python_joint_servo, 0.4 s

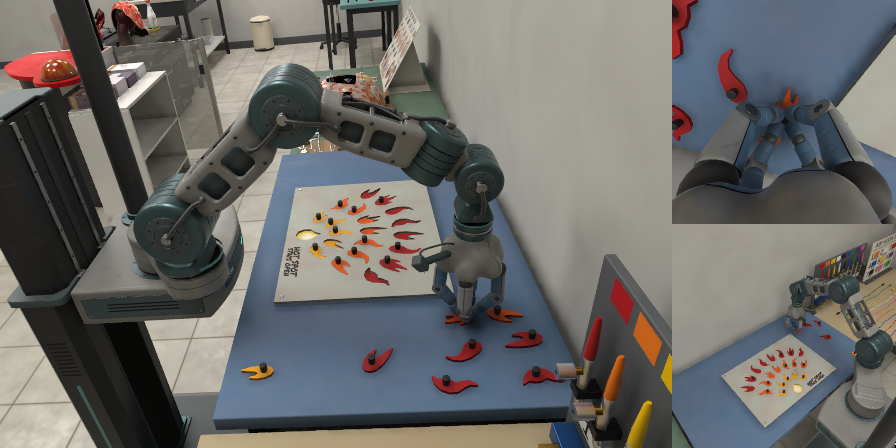R joints 55 -53 41 81 0 58 -73, 617 -153 24, 0 0 -100, 33 94 0, 6, tips 0 -12 157, 14 0 157, 0 14 158, -12 0 158. Torso joints 582. Base. Camera 459 -831 642, -7 84 -53, 100 2 -9
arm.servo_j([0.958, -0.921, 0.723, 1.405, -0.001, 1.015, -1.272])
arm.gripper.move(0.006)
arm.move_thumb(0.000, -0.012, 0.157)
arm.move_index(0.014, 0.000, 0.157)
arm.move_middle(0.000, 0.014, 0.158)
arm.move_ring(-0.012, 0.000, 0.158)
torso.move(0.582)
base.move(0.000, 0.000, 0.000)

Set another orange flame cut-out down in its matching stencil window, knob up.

arm.servo_j([0.976, -0.974, 0.654, 1.413, 0.000, 1.076, -1.101])
arm.gripper.move(0.000)
arm.move_thumb(0.000, -0.004, 0.154)
arm.move_index(0.003, 0.000, 0.152)
arm.move_middle(0.000, 0.001, 0.151)
arm.move_ring(0.001, 0.000, 0.151)
